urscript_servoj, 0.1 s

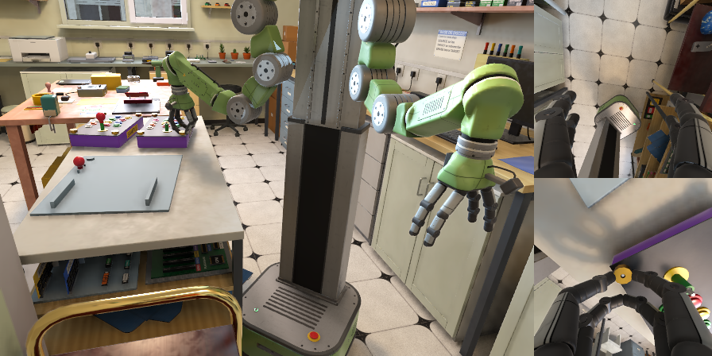R joints 86 -24 48 95 98 162 97, 67 -522 72, -14 -3 -99, 17 -99 1, 18, tips 17 -16 145, 18 18 146, -18 4 141, -18 -5 141. L joints 38 -9 72 54 110 159 -146, 417 462 138, 0 0 -100, 79 -62 0, 126, tips 18 74 147, 18 -74 147, -18 -74 147, -18 74 147. Torso joints 759. Base. Camera 1109 442 494, -80 -45 -41, -50 86 3
servoj([1.5047, -0.4186, 0.8417, 1.6581, 1.7115, 2.8354, 1.6949]) # right
rq_move(219) # right
set_thumb([0.017, -0.016, 0.145]) # right
set_index([0.018, 0.018, 0.146]) # right
set_middle([-0.018, 0.004, 0.141]) # right
set_ring([-0.018, -0.005, 0.141]) # right
servoj([0.6680, -0.1614, 1.2591, 0.9415, 1.9198, 2.7823, -2.5540]) # left
rq_move(0) # left
set_thumb([0.018, 0.074, 0.147]) # left
set_index([0.018, -0.074, 0.147]) # left
set_middle([-0.018, -0.074, 0.147]) # left
set_ring([-0.018, 0.074, 0.147]) # left
set_torso([0.759])
set_base([0.000, 0.000, 0.0000])

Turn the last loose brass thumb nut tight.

servoj([1.5071, -0.4278, 0.8697, 1.6356, 1.6867, 2.8646, 1.7109]) # right
rq_move(249) # right
set_thumb([0.019, 0.026, 0.116]) # right
set_index([0.018, -0.038, 0.097]) # right
set_middle([-0.018, -0.037, 0.103]) # right
set_ring([-0.018, 0.036, 0.103]) # right
servoj([0.6687, -0.1610, 1.2571, 0.9425, 1.9211, 2.7812, -2.5537]) # left
set_base([0.000, 0.000, -0.0002])
